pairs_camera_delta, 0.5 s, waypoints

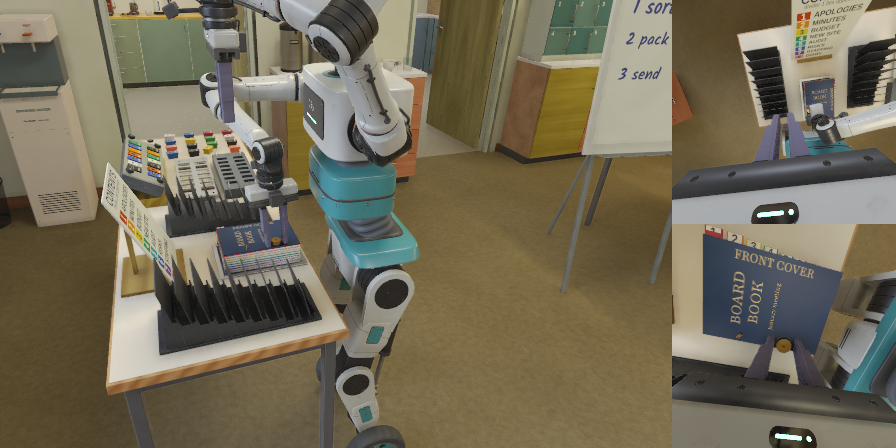R -164 43 1272, 1 87 49, 91 -21 35, 36. L -221 -223 950, -3 88 48, -35 -46 82, 14. Base. Camera 1540, 3 -87 -49

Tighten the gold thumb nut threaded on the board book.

R: position x=+0 y=+0 z=+0 rotation rx=+0.2 ry=+10.0 rz=+5.7 grip=-36 | L: rotation rx=+0.0 ry=+0.1 rz=-0.1 | base forward=+0 left=+0 turn_left=+0.0
